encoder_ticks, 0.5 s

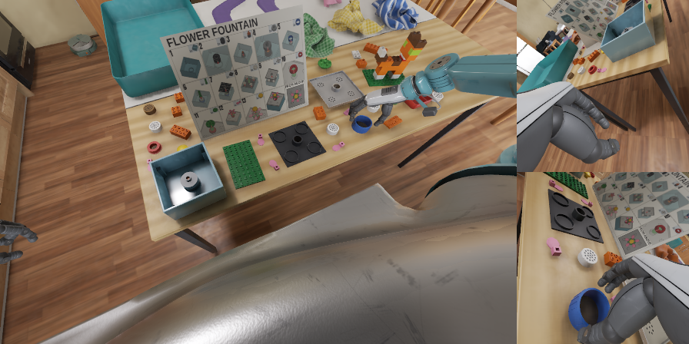R joints 64 80 -95 64 150 -48 -95, 398 -552 39, 0 0 -100, 71 70 0, 66, tips 15 7 125, 24 88 126, 7 87 125. L joints 48 91 -69 104 120 -37 -60, 381 419 103, 0 0 -100, -64 77 0, 10, tips 15 -29 124, 15 -64 126, 7 -43 74. Torso joints 336. Base. Camera 116 -26 572, 42 -19 -89, -41 -91 0
2775,2954,966,2773,3752,1507,968,66,15,7,125,24,88,126,7,87,125,2589,3085,1261,3227,3413,1624,1363,10,15,-29,124,15,-64,126,7,-43,74,336,0,0,2048

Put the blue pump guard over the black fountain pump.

2773,2935,945,2747,3783,1510,940,58,16,12,125,24,84,126,7,82,125,2589,3085,1261,3227,3413,1624,1363,10,15,-29,124,16,-65,126,7,-43,74,336,0,0,2048
